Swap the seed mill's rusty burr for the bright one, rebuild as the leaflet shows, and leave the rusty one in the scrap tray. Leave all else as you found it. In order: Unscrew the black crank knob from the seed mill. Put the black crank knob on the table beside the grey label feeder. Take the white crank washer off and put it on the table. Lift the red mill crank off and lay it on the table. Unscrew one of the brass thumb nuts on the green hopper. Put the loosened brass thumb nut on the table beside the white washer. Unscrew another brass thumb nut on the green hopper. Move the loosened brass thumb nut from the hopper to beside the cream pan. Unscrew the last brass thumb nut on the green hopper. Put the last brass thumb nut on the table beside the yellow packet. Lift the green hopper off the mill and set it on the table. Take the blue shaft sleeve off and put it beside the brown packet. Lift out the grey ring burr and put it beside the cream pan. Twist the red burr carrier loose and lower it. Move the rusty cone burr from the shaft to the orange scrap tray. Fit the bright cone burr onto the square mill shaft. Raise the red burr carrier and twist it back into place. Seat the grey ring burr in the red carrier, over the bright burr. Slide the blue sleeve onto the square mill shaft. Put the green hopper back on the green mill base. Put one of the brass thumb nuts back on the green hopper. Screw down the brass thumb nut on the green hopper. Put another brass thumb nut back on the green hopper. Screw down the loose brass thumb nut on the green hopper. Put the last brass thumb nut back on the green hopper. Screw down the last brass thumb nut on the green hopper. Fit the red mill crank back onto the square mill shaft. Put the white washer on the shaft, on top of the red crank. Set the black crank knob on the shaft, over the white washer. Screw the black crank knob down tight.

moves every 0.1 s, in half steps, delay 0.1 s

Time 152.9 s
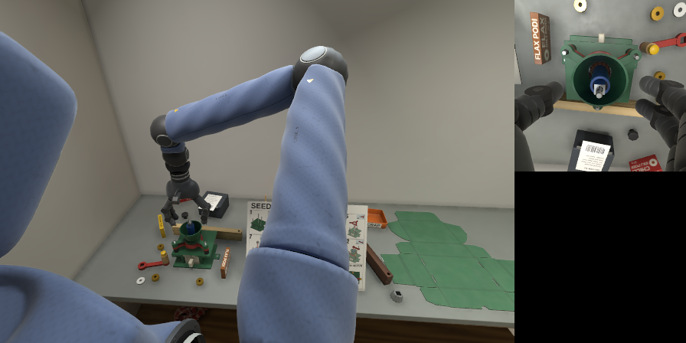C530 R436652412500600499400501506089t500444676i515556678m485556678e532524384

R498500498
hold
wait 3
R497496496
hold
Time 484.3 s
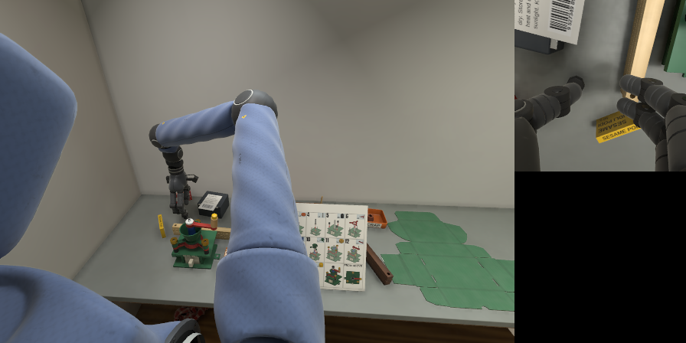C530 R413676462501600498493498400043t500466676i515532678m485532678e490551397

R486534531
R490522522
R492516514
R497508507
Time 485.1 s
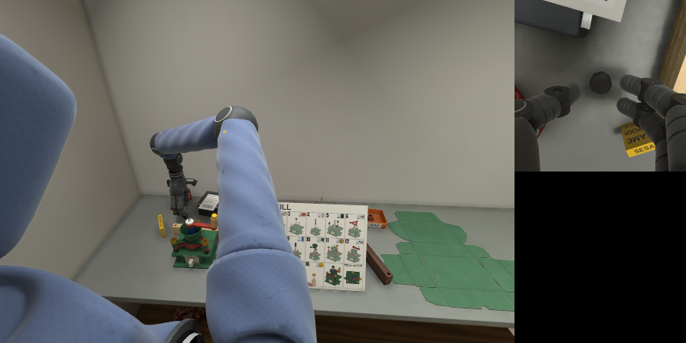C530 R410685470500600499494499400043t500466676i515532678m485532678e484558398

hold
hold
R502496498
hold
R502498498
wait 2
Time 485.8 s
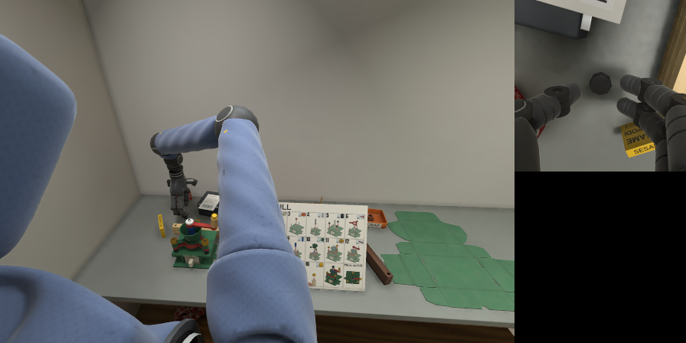C530 R410685470500600499493499400043t500466676i515532678m485532678e484558398

R500508498
R500522498
R498532498
R498534498
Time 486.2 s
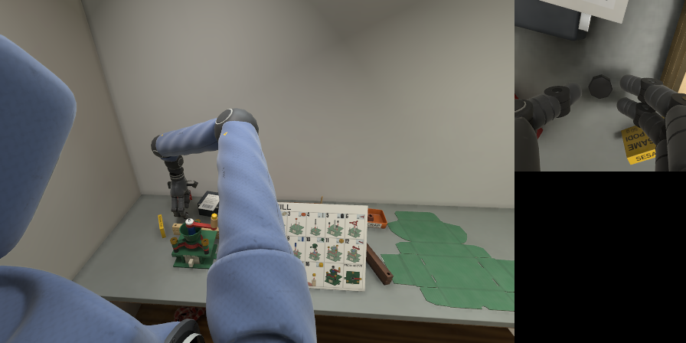C530 R410689470500600499493499400043t500466676i515532678m485532678e483561399

R500526498
R500516498
R500506498
hold
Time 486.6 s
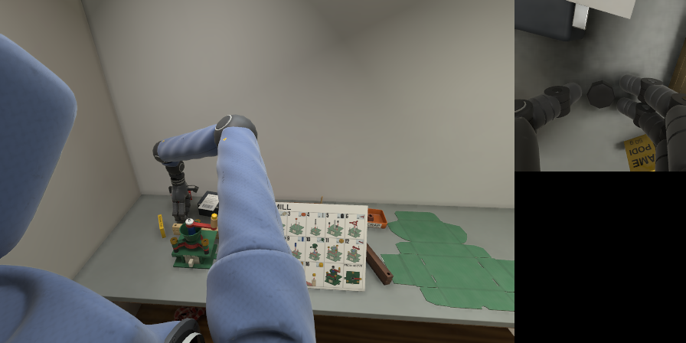C530 R410694470500600499493499400043t500466676i515532678m485532678e483564399

hold
Rt500504500i500496500m500497500
Ri500495500m500496500
Rt500504500m500496500
Rt500504500i500495500m500496500
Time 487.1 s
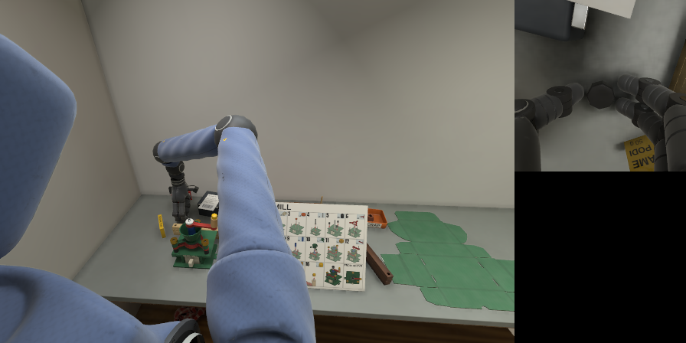C530 R410694470500600499493499400036t500470676i515528678m485529678e483564399

Rt500504500i500495500m500496500
Rt500504500i500495500m500496500
Rt500504500i500495500m500496500
Rt500504500i500495500m500496500
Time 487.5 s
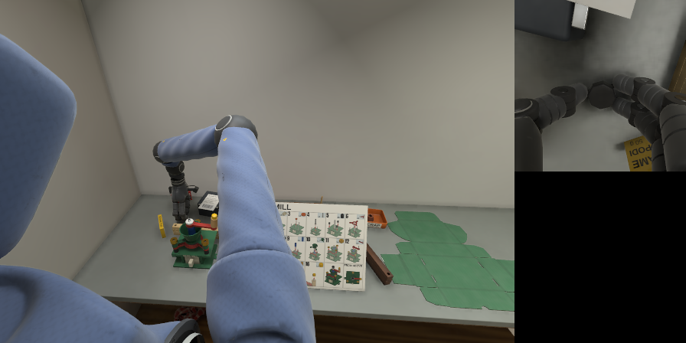C530 R410694470500600499493499400027t500474676i515523678m485525678e483564399

Rt500499500i500495500m500496500
Rt500502500i500499500m500499500
Rt500506498i500496498m500497499
Rt500512496i500494497m500494498
Rt500512496i500492497m500492497
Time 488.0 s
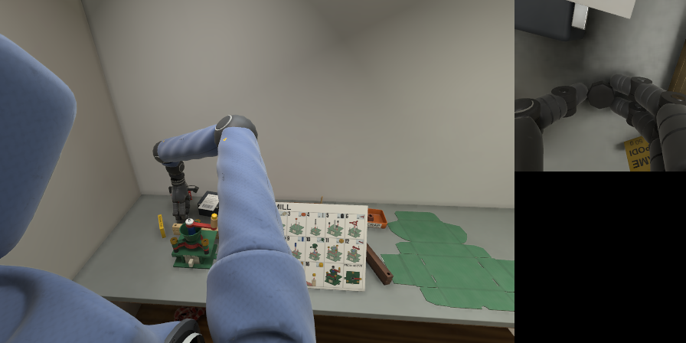C530 R410694470500600499493499400025t500475677i515521678m485523678e483564399

R500494498t500512496i500492497m500491497
R500488498
R500480498
R500474498
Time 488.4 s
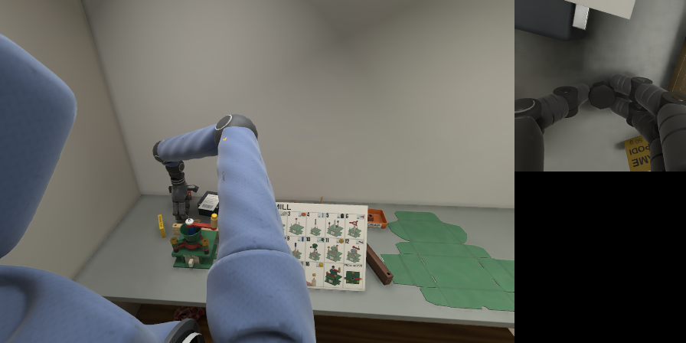C530 R410692470500600499493499400023t500476676i515521678m485523678e483563399

R497474496
R497478496
R500486498
hold
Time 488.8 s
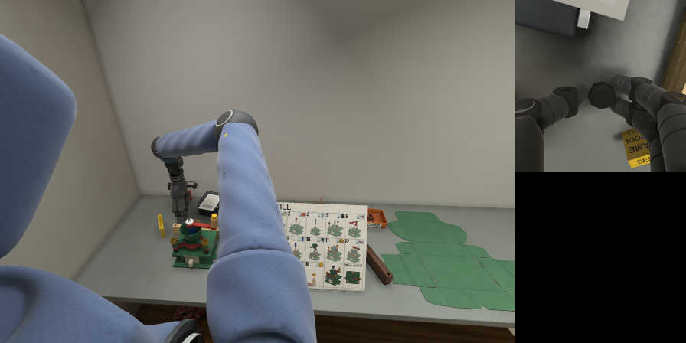C530 R410688470500600500493500400023t500476676i515521678m485523678e484560399

hold
R502490489
R506480480
R515466471
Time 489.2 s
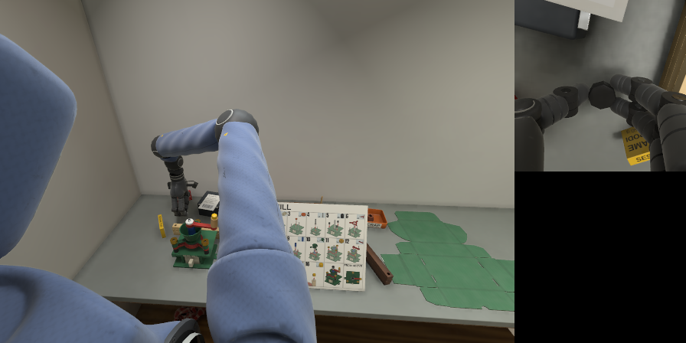C530 R410687468500600499494499400023t500476676i515521678m485523678e486558398

R519458460
R523446447e546454493
R527438438
R528432432
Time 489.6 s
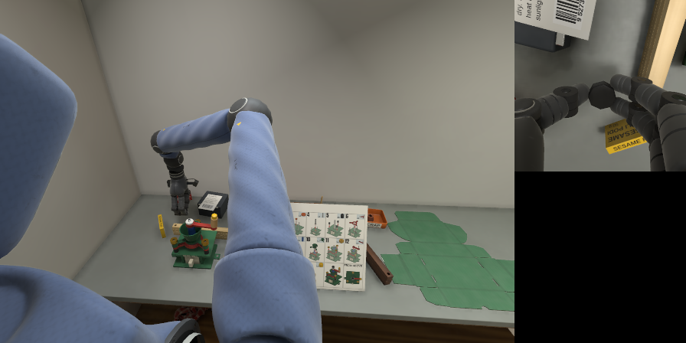C530 R415677459501600500493500400023t500476676i515521678m485523678e498547397

R530432431
R530430431
R530432431
R527432430e549450477
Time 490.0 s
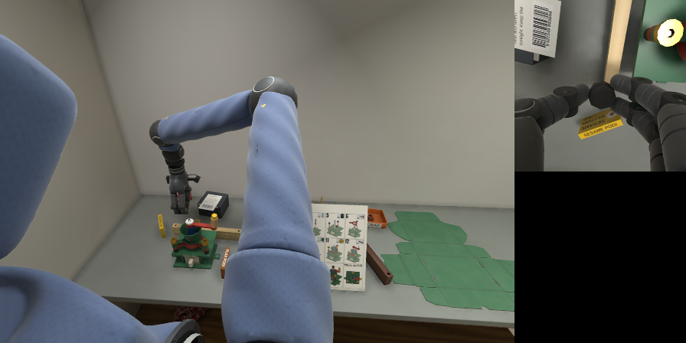C530 R422662444500600501493501400023t500476676i515521678m485523678e513535392

R527430430
R529432429
R529438429
R527454430
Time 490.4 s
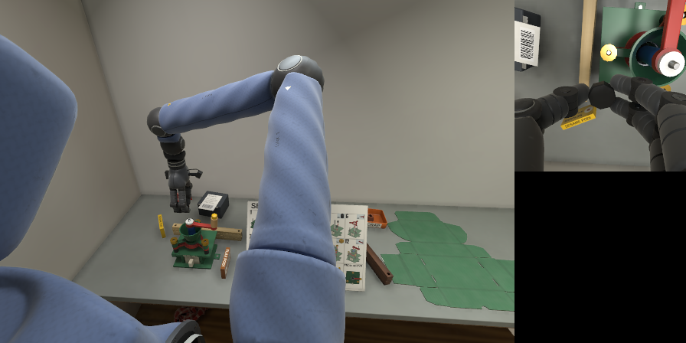C530 R429647428500600501493501400023t500476676i515521678m485523678e525524386

R524472434
R521488447
R515498461e519498494
R507502472e511498496
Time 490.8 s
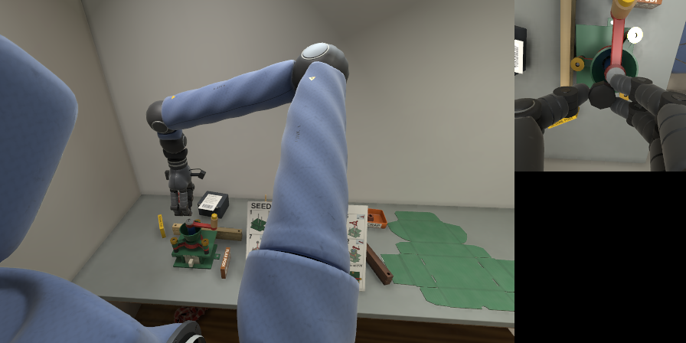C530 R435642415500600500493500400023t500476676i515521678m485523678e533521383

R503502481
R502500491
hold
R498498498
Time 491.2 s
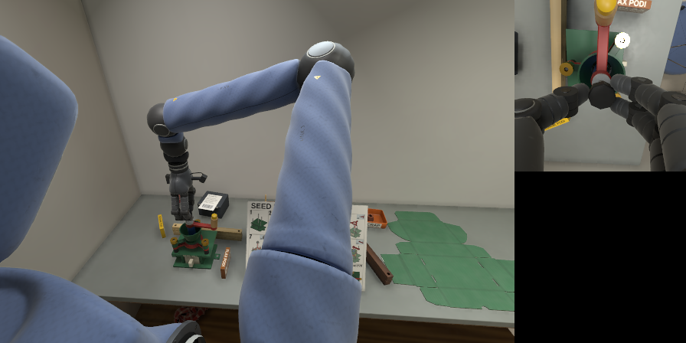C530 R436642412500600499493499400023t500476676i515521678m485523678e534521382

hold
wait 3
R496498499
hold
hold
